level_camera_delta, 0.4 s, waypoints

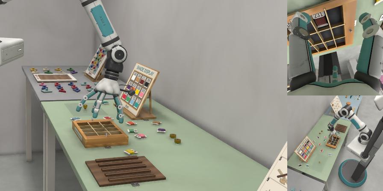R -147 427 1544, -20 96 -18, -70 -27 -66, 158, tips 0 -94 143, 89 -29 143, 55 76 143, -55 76 143, -89 -29 143. Base. Camera 1394, 1 21 98, 100 -6 0

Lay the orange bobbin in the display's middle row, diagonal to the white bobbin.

R538509535519500480472t500517504i476508503m485480503r515480503l524508503 B500500500
